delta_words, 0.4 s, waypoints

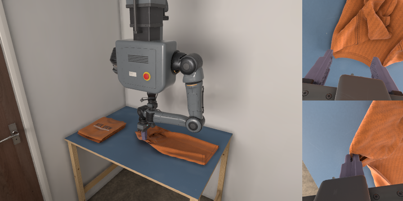R -58 769 1233, 0 100 0, 55 0 84, 2. L -2 749 1559, 0 100 1, -45 1 -89, 77. Base. Camera 892, 0 37 93, 100 1 0

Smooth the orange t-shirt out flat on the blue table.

R left 17 down 30 near 21 tipaway 0 open 1 L right 16 up 5 near 17 cw 3 open 8 B500500500
